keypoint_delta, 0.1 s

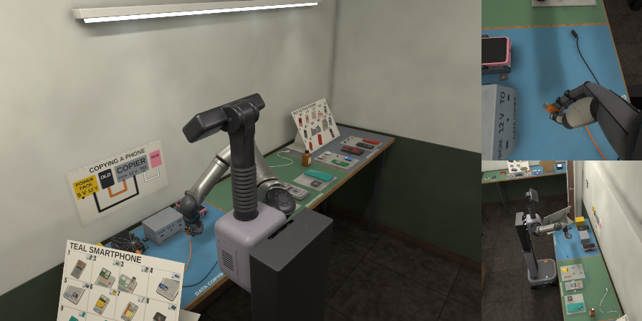R -258 827 1052, -64 70 32, 76 64 12, 3, tips 12 30 104, 19 45 105, 5 45 105, -9 36 47. Base. Camera 917, -2 44 90, 100 5 0

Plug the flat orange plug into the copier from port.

R507519506459456466444456468t503518493i498491496m499492496r500500500
